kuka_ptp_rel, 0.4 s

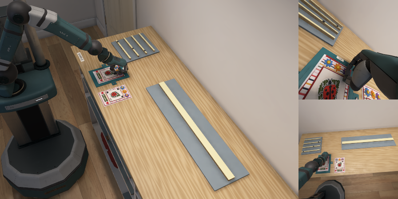R joints -77 22 112 9 0, 174 544 7, 0 0 -100, 23 97 0, 0, tips 18 39 105, 19 51 107, 7 44 69. Torso joints 470. Base. Camera 1304 180 1063, -62 29 -73, 43 90 0

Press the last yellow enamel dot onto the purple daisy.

PTP_REL {A1 -0.38, A2 -1.43, A3 -2.27, A4 3.71, A5 -0.07}
SET_thumb({thumb_x -0.2, thumb_y -3.0, thumb_z 1.3})
SET_index({index_x -0.7, index_y 5.3, index_z 1.1})
SET_middle({middle_x 0.1, middle_y 0.1, middle_z 4.6})
